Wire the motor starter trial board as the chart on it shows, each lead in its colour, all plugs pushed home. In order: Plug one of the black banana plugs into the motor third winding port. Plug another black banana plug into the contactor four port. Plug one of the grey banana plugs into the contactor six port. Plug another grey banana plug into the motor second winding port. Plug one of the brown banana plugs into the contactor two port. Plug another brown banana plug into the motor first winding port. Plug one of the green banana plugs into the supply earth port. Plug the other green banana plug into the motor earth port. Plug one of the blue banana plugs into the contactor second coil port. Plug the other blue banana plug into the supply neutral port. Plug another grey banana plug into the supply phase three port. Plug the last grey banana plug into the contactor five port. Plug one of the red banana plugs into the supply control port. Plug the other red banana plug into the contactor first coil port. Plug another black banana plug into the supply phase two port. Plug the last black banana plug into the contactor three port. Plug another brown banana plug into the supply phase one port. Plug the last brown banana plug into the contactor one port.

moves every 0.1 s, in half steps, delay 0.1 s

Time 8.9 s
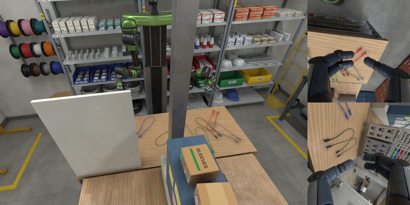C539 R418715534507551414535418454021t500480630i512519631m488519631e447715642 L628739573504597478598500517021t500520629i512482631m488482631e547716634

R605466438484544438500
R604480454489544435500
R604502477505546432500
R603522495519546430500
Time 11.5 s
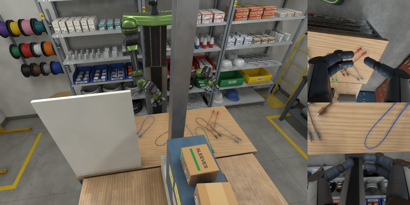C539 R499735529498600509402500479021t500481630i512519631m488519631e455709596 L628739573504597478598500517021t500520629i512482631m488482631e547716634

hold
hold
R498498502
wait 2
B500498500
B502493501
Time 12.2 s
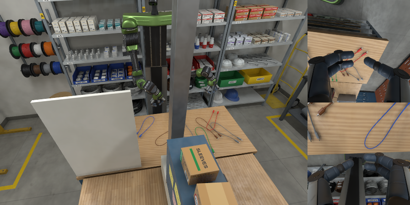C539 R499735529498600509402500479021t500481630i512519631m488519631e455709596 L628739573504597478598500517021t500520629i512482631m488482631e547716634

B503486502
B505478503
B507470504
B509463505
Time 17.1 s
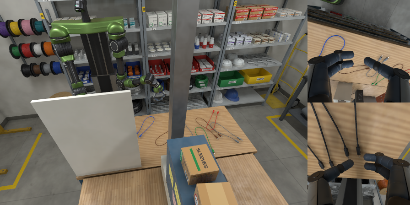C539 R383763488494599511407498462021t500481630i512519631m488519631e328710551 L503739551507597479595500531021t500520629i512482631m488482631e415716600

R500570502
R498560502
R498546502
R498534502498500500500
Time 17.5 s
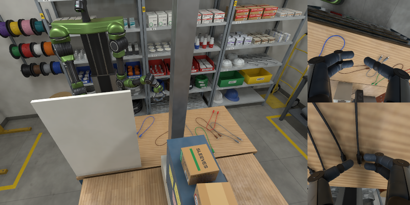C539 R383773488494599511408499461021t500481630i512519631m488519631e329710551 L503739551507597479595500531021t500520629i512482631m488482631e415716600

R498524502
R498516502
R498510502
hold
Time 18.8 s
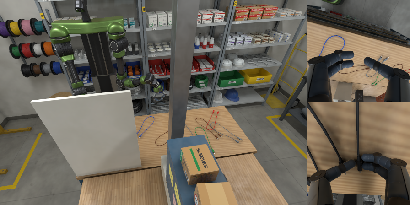C539 R384778488495599510408499461012t500485628i512514630m488514631e329709550 L504739551507597479595500531021t500520629i512482631m488482631e415716600

Rt500503501i500496501m500495500
Rt500498502i500496501m500501500
Rt500500501i500499500m500498499
Rt500505497i500497498m500495496
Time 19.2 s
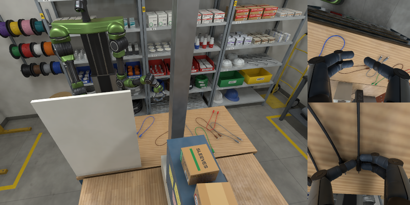C539 R384778488495599510408499461008t500486628i512510630m488512631e329709550 L504739551507597479595500531021t500520629i512482631m488482631e415716600

Rt500510494i500494496m500490495
Rt500511494i500493496m500490495
hold
hold
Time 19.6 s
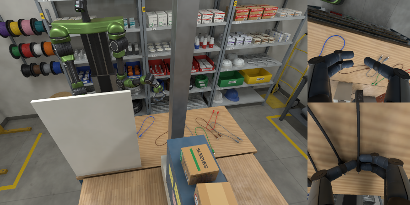C539 R383779488494599510408499461005t500488626i512510628m488510630e329709550 L503739551507597479595500531021t500520629i512482631m488482631e415716600

R496504504
R496498504
R496484504
R496466504500498500500
R496446500496494498500
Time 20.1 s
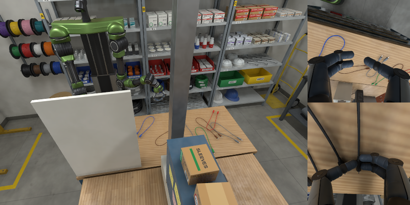C539 R383778488494599510408498461005t500488627i512510629m488510630e329710551 L504739551507598479595500531021t500520629i512482631m488482631e415716600

R496434498488488498500
R496434494474472497500
R494440492460456495500
R492450486450442493500
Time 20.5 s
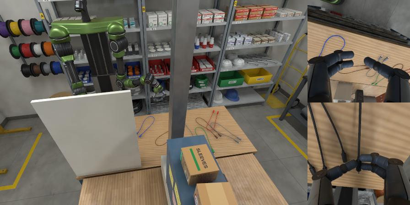C539 R383767487495600500412496452004t500489627i512510629m488511630e327711553 L503739551507597479595500531021t500520629i512482631m488482631e415716600

R489456482444432494500
R487462478440426496500
R485464476440422498500
R485468474442420500500
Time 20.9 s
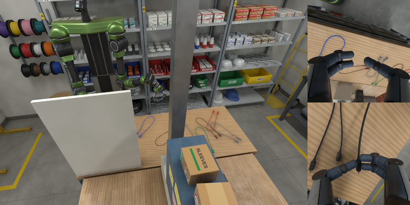C539 R381760483505594468436478426004t500489627i512510629m488511630e324713561 L503739551507597479595500531021t500520629i512482631m488482631e415716600

R485468470446420502500
R485472468448418506500
R485474466450416507500
R485476464454414511500
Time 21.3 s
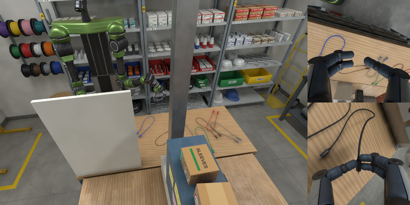C539 R380755477525581446475452416004t500489627i512510629m488511630e320715567 L503739551507597479595500531021t500520629i512482631m488482631e415716600

R483478462456414513500
R483480460460414515500
R483482458462414517500
R485486456467414519500
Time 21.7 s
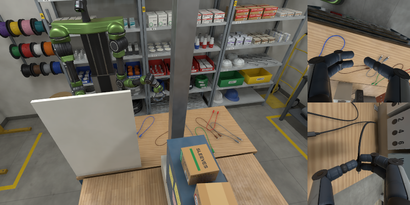C539 R377751470547569446519432429004t500489627i512510629m488511630e319715566 L503739551507597479595500531021t500520629i512482631m488482631e415716600

R485486454469412521500
R485488454473410525500
R485488452475410527500
R485492452479410529500
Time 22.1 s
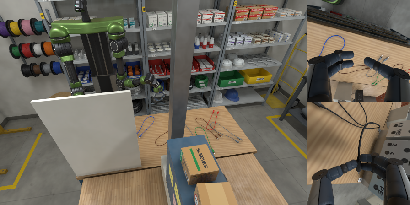C539 R375749463563568463557427463004t500489627i512510629m488511630e320713558 L503739551507597479595500531021t500520629i512482631m488482631e415716600

R487494450483410531500
R488496448487418530500
R490496446491428528500
R496500444495448520500
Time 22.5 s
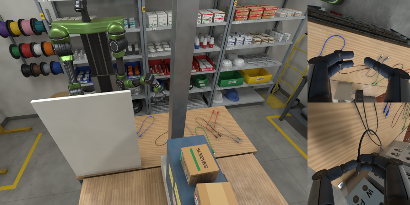C539 R374748454563576489577437504004t500489627i512510629m488511630e324708545 L503739551507597479595500531021t500520629i512482631m488482631e415716600

R500502444496468514500
R503504454
R503502466
R501502482
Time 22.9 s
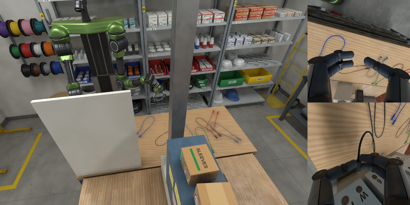C539 R373749446559581499580443520004t500489627i512510629m488511630e328701533 L503739551507597479595500531021t500520629i512482631m488482631e415716600

R500500492
hold
hold
hold
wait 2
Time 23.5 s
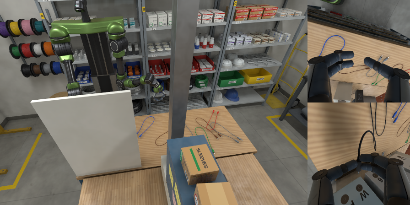C539 R374749444558581499580443520004t500489627i512510629m488511630e329700530 L503739551507597479595500531021t500520629i512482631m488482631e415716600

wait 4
R500498490
R503498478
R507498460
R508498448
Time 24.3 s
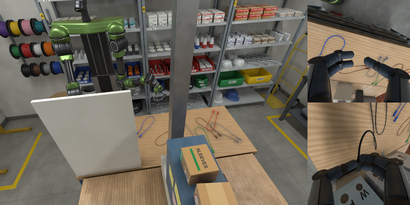C539 R374750441558581499580443520004t500489627i512510629m488511630e329699529 L503739551507597479595500531021t500520629i512482631m488482631e415716600

R508498448
R505496458
R501496476
R500496490
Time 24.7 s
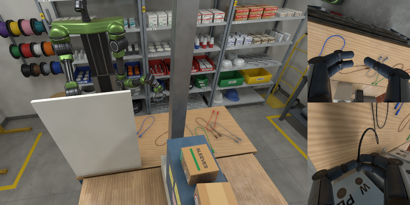C539 R376750433558581499580443520004t500489627i512510629m488511630e331692521 L503739551507598479595500531021t500520629i512482631m488482631e415716600

hold
hold
hold
hold
hold
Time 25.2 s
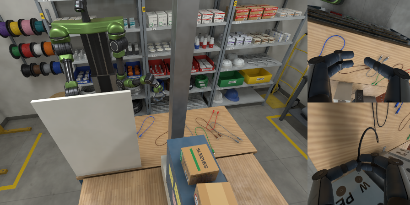C539 R376749432558581499580443520004t500489627i512510629m488511630e331690519 L503739551507597479595500531021t500520629i512482631m488482631e415716600

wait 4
R500502494500498500500
R502502484500496502500
R503500476
R503498472
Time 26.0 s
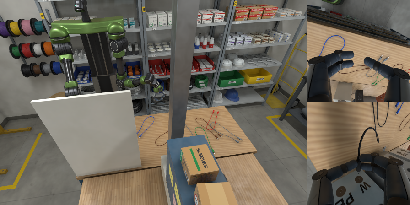C539 R376750431558581499580443521004t500489627i512510629m488511630e332689518 L503739551507597479595500531021t500520629i512482631m488482631e415716600

R501498476
R501498480
R502498484
R500498486
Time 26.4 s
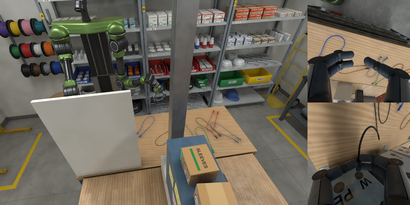C539 R377750426558582500580444522004t500489627i512510629m488511630e333683513 L503739551507597479595500531021t500520629i512482631m488482631e415716600

hold
R498498496
hold
hold
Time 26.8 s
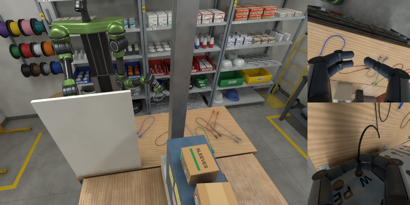C539 R377750425557582500580444522004t500489627i512510629m488511631e334680510 L503739551507597479595500531021t500520629i512482631m488482631e415716600

hold
R500498492t500512493i500490495m500487493
R500496488t500513491i500489494m500487492
R501496482m500486492
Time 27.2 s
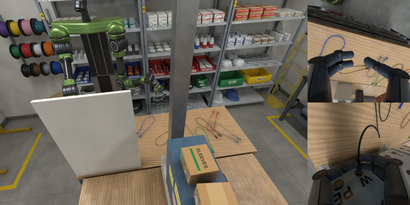C539 R377750424557582500580444522004t500489627i512510629m488511630e334680510 L503739551507597479595500531021t500520629i512482631m488482631e415716600

R501498482
R501496478
R501496476
R501494476
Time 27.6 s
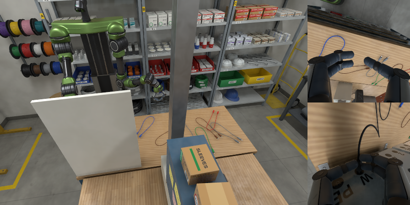C539 R377750422557582500580444522003t500490626i512510629m488511631e335675507 L503739552507597479595500531021t500520629i512482631m488482631e415716600

hold
R500496490
R498496496
R498498498
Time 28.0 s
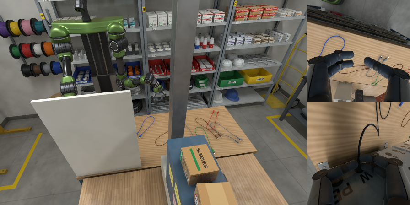C539 R377750422557582500580444522003t500490625i512510629m488511631e335672504 L503739552507597479595500531021t500520629i512482631m488482631e415716600

hold
hold
hold
hold
Rt500510495i500490495m500488493 L496498496490494504500
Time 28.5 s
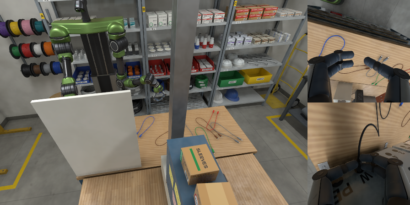C539 R377750422557582500580444522003t500490625i512510629m488511631e335675506 L503739551507597479595500531021t500520629i512482631m488482631e415716600

R498496498t500503499i500498498m500496497 L492496490480486509500
R498496500t500494503i500506500m500504499 L483492480462474515500
Rt500491504i500508501m500507500 L477490471447462524500
R498498502t500490504i500508501m500507500 L473488465439452532500
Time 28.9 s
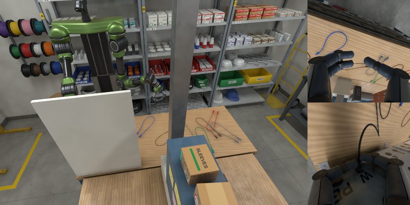C539 R377750422557582500580444522005t500489626i512511630m488512631e335675507 L503738550505596472594505535021t500520629i512482631m488482631e414716600

R498498508i500505501 L471486461435444538500
R495494518t500498500m500502500 L469484459439438544500
R493492528 L467486459443434548500
R489492544 L465486457450432554500
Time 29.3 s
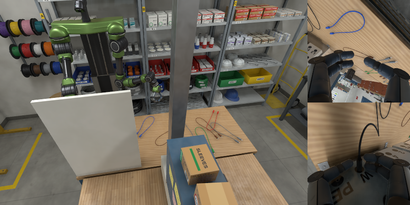C539 R377750422557582500580444522022t500479630i512519630m488519631e334677508 L498736542501579438573541554021t500520629i512482631m488482631e411715601

R486492556 L465486453458430555500
R482488569 L465484451466428557500
R476486577 L465484453474428557500
R466482583 L465484453480428555500
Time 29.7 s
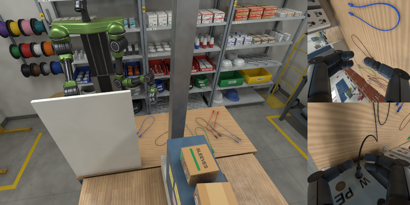C539 R376749429557582499580444522022t500480629i512519630m488519631e332689517 L493734534507563422537571560021t500520629i512482631m488482631e409715602

R455482587498500500500 L463488455483430551500
R431484588494502502500 L449496455487434546500
R409488587492504504500 L433504458491438544500
R388490583490506506500 L413516461497442544500
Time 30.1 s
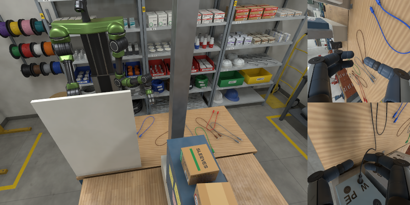C539 R368746444557582498581445522022t500480629i512519630m488519631e326701532 L486731525524558422482582555021t500520629i512482631m488482631e409715605

R376492580488508508500 L399524461501446544500
R370494578488510510500 L389532463501448544500
R368494578488510512500 L387534463501450542500
R368494578490510514500 L385536463503450540500
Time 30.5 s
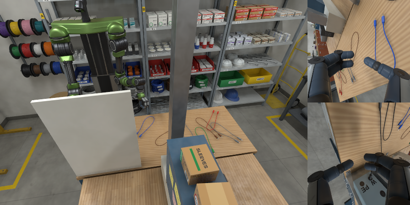C539 R352744456554584491583449522022t500480629i512519630m488519631e318710549 L473734519532563430450574544021t500520629i512482631m488482631e408714611

R370494578490508516500 L385536461505448538500
R370494578490510516500 L383538461509448540500
R370494578492510516500 L383538459511448542500
R370494578493510518500 L379538458515446544500
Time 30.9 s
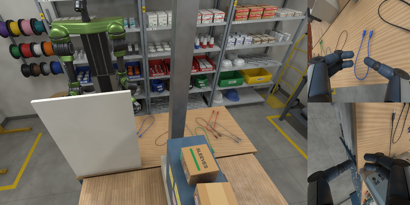C539 R326743470545587481589459520022t500480629i512519630m488519631e313715566 L451742512537574444421557524021t500520629i512482631m488482631e413714616

R370494576495510518500 L375538456517444546500
R370496576497510520500 L371540454523444547500
R370494576497512520500 L369542452527444547500
R370494578499512522500 L368542450533444547500
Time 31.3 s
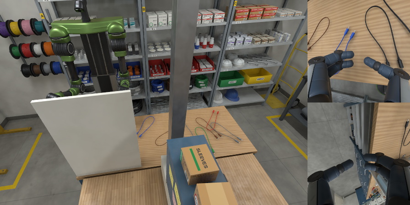C539 R307742481536590476593467516022t500480629i512519630m488519631e312716580 L433748506533586461407537503021t500520629i512482631m488482631e420715608

R370494578499512522500 L368542450537444547500
R370494576501512522500 L370540450541446547500
R370496576503512522500 L379538454541450543500
R370494576505512522500 L403530461535460535500
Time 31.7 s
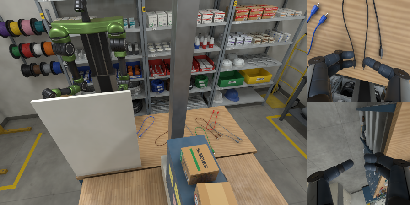C539 R282741496522594473597480509022t500480629i512519630m488519631e315716588 L408756498514599492404512474021t500520629i512482631m488482631e421716591

R370494576505514524500 L431522472527470525500
R374494574507514522500 L461512483514482516500
R382496570507514522500
R404496557507510518500
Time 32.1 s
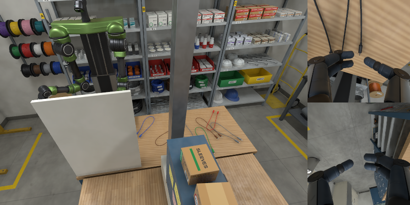C539 R263741506511596474599490503022t500480629i512519630m488519631e318715590 L394761493499599511410504457021t500520629i512482631m488482631e420715579

R429496542506508514500
R461498523
R482498511
hold
